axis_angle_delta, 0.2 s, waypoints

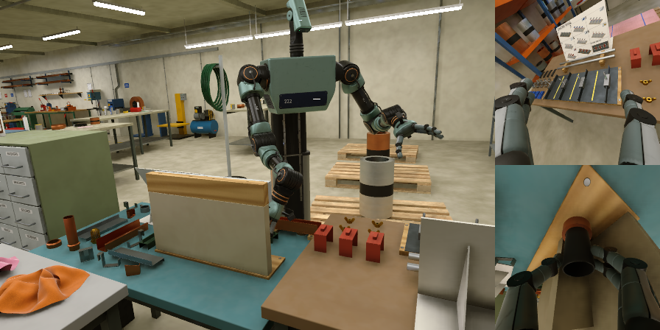R 535 -330 93, -3 -51 -86, 100 -5 -1, 37, tips 0 -27 145, 12 26 146, -12 28 146. L 535 287 365, 91 -14 -39, -34 -79 -52, 126, tips 0 75 145, 12 -74 147, -12 -74 147. Base. Camera 1594 -545 614, -96 17 -23, 19 98 -6

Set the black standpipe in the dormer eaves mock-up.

right position: 0.0 -0.1 0.0; rotation: 0.96 -0.27 0.02 0.7; gripper: 2.2; thumb: 0.0 2.5 -0.8; index: 0.0 -1.9 -0.6; middle: 0.0 -2.0 -0.7
left position: 0.0 0.0 0.0
base: 0.0 0.0 0.0
